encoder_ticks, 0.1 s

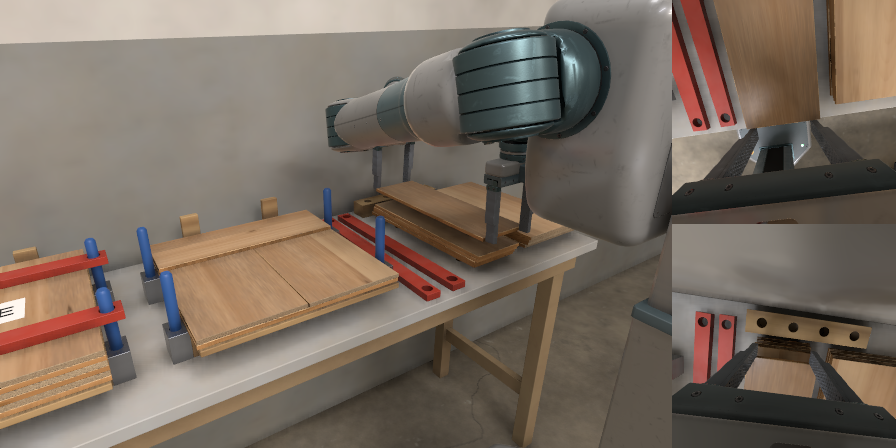R joints 82 18 -91 67 -98 83 -131, 743 -112 102, 4 -1 -100, 0 -100 1, 95. L joints 75 -3 -95 120 -103 93 123, 320 -114 98, -4 0 -100, 0 -100 0, 96. Torso joints 681. Base. Camera -298 681 524, 80 -46 -39, -51 -86 -2
2985,2255,1017,2813,934,2991,562,95,2903,2017,969,3414,875,3103,3451,96,681,0,0,2048

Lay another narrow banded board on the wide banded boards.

3034,2256,1037,2825,986,3061,572,95,2972,2025,1037,3447,946,3143,3462,96,681,0,0,2048
